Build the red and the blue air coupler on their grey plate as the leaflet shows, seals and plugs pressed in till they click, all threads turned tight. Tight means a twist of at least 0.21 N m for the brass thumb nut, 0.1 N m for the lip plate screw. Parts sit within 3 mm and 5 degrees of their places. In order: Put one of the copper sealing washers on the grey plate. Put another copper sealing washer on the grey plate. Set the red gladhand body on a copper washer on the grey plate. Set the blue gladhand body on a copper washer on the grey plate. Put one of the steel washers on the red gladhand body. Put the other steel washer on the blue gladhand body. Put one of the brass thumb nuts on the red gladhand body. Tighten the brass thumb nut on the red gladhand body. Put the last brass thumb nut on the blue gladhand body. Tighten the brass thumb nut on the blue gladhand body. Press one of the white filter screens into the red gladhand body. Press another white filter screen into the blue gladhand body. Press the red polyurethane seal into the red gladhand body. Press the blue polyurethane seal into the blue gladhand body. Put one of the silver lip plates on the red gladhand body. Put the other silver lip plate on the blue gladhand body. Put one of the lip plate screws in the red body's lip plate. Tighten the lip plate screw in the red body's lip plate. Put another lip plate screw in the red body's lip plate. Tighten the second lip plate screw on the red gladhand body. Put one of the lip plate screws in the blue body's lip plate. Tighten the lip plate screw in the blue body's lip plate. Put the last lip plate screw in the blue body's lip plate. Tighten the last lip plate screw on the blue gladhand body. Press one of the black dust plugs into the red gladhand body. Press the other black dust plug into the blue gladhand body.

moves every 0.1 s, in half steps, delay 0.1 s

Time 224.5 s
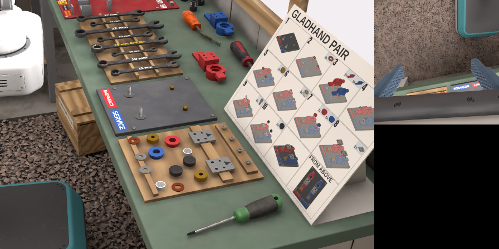C534 R412629493500600501481499598110e391543579

hold
B504500500
B514500500
B524500500
B526500500
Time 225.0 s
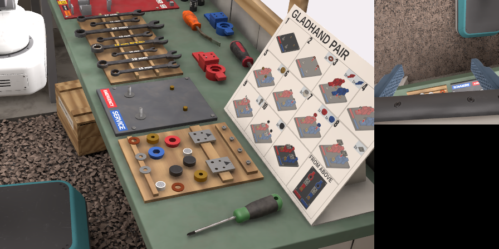C534 R418629494500600501481499598110e396543580

B518500500
hold
hold
hold
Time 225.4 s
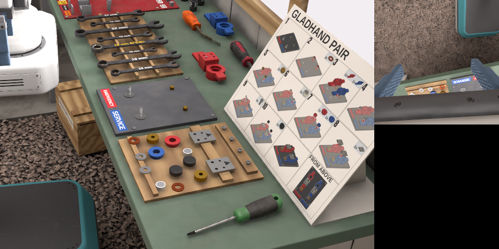C534 R422629495500600501481499598110e400543581

hold
hold
hold
hold
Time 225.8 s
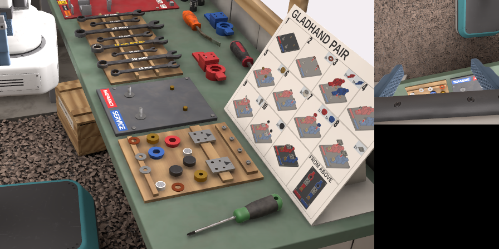C534 R422629495500600501481499598110e400543581

hold
R521514504500498500460
R545532509500498500460
R566548515500496500460
R579556516500494500460
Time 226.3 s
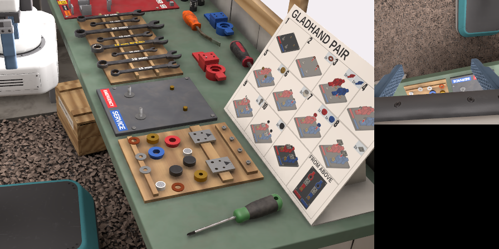C534 R428634496500600501480499598104e403543579

R586562519500494500460
R587564516500494498460
R588562518500494498460
R588562518500494498461
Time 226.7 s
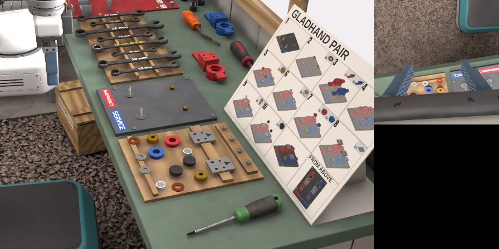C534 R446647500500600500475500597068e410546573

R588562518500494500500
R587562516500494500500
R587562516500494498500
R586562519500494498500
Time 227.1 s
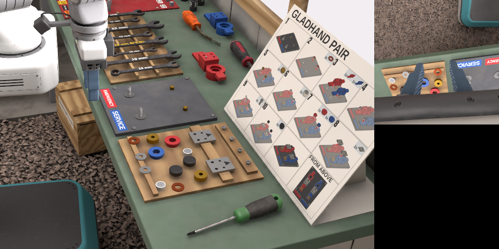C534 R464660504499600500471499596033e421550566

R579566518500494498500
R570568514
R545564509500498500500
R521550504
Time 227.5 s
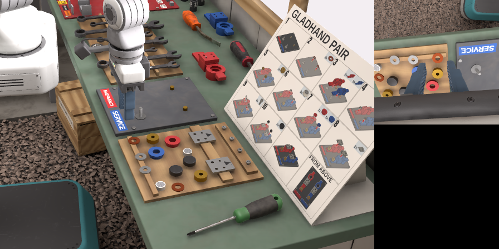C534 R480674507500600500468500595033e433557560

R504530501
R500512500
hold
hold
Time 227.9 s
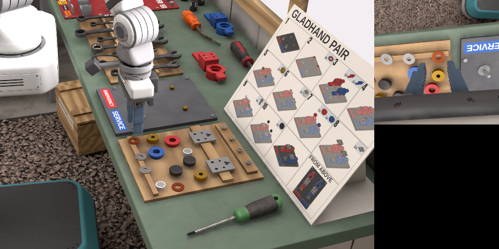C534 R481680507499600500468500595033e435559558

hold
R498502500
R498508500
R498512500
R500512500
R500510500
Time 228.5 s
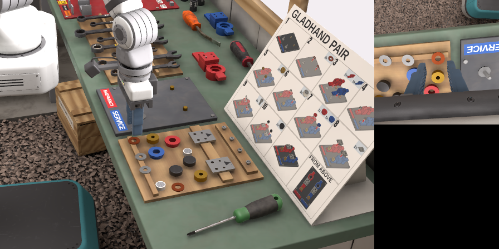C534 R481682507499600500468500595033e435560557

R498510500
R498512502
R498512502
R498512502
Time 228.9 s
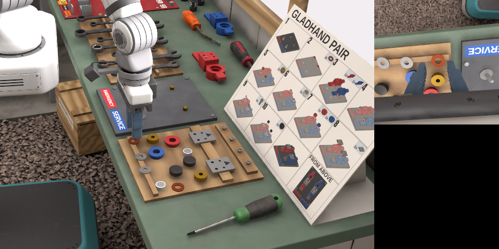C534 R481683507500600500468500595033e436560557

R498512500
R498512500
R500510500
R500510500
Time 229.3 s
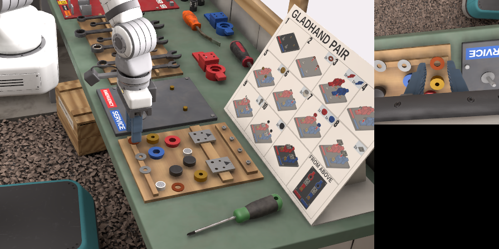C534 R481686508499600500468500595033e437561556

R498512500
R498512500
R500512500
R500512500
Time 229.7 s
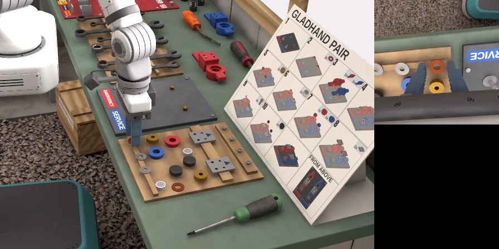C534 R480689508500600500468500595033e437562555

R500510500
R500500500500500500487
hold
hold
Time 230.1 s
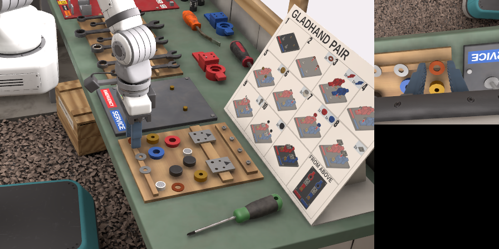C534 R480690508499600500468500595029e438563554

hold
hold
hold
R500488500
R501474504
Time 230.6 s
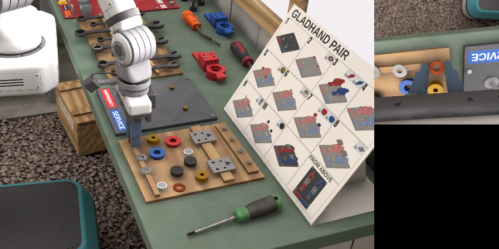C534 R480690508499600500468500595025e438562555

R507458525
R517454550
R528466576
R534486591
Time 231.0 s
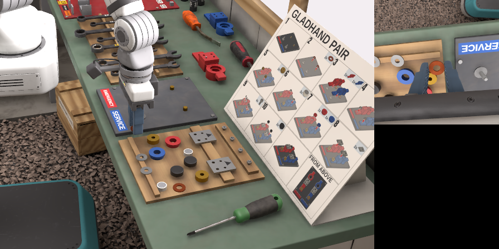C534 R483681515500600500468500595025e436557563

R535498597
R535500599
R535500599
R535500599
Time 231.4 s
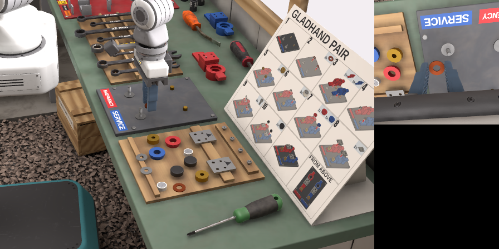C534 R490681535499600500468500595025e438554573

R535500599
R533500599
R533506597
R531514589502500498500
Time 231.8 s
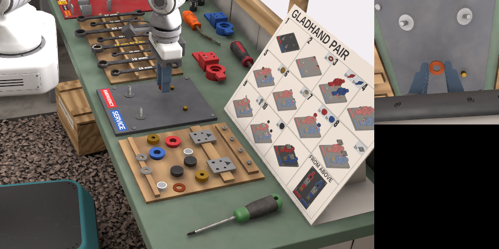C534 R497681556499600499468500595025e441553582

R521526561
R510534529
R504528507
R502514502
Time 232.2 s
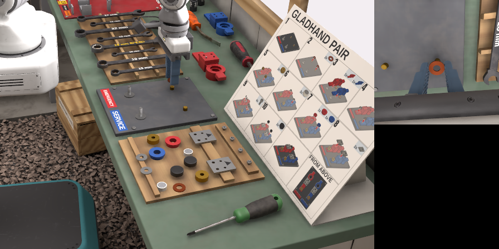C534 R501686567500600500468500595025e446555585

R500504500
hold
hold
hold
hold
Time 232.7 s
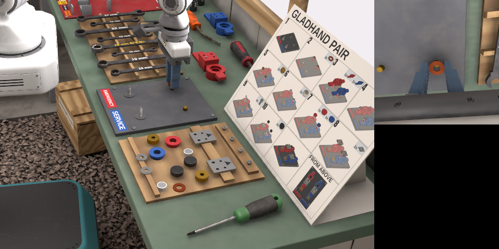C534 R501688567500600500468500595025e446556584

hold
R496502499
R496504499500498502500
R498508500
R500512500
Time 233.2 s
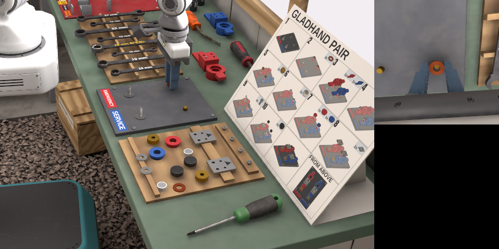C534 R501688567499600500467500594025e446556584

R500512500
R498512500
R500510500
R500506500
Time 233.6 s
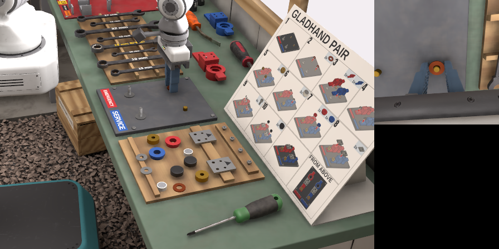C534 R501691567499600500467500594025e448557584

R500502500
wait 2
R500502500500500500510
R500502500500500500507
hold
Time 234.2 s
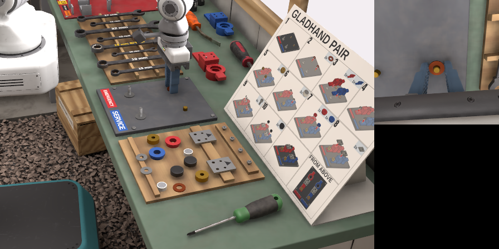C534 R501691567499600500467500594027e449557584

hold
hold
hold
R500494498
R500484498
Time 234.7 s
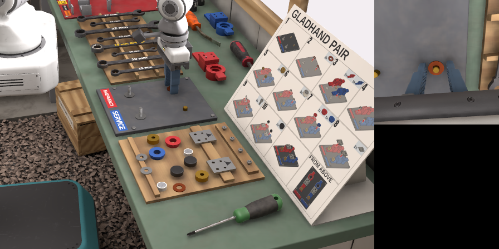C534 R501691567499600500467500594032e448557584

R501464485500498500500
R502444463500494500500
R502446430500490500500
R502470403500486500500
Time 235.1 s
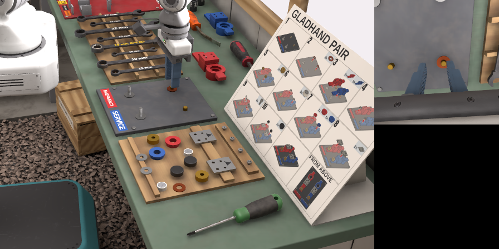C534 R501682559500600500463500593032e443554582

R505492389500482500500
R506500384498482500500
R504500385498482500500
R504500385498482500500
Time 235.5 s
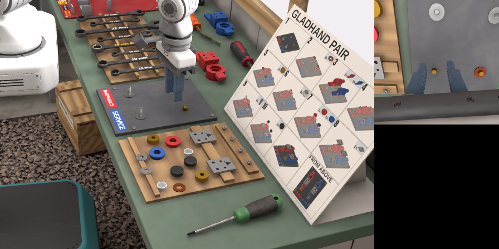C534 R502680536499600500451499587032e444558571

R504500385500482500500
R504500385500482500500
R504500385498482500500
R504500385498482500500
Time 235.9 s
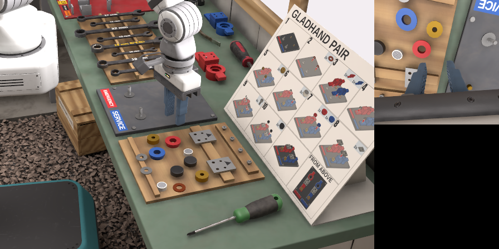C534 R503680511499600501440499580032e446566558

R504500385498482498500
R504500385498482498500
R504500385498480500500
R505504387500480500500
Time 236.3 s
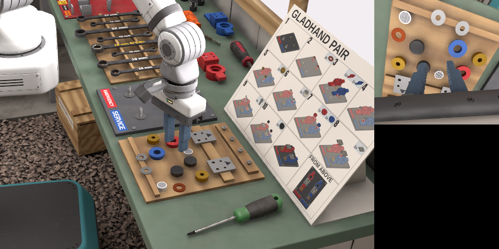C534 R504680487499600500430500571032e448576545

R505514407500484500500
R502528442
R500528473498496500500
R500518490
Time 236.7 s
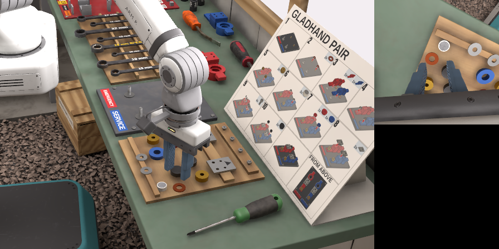C534 R505684473499600501424499566032e450585537

R500506498
hold
hold
hold
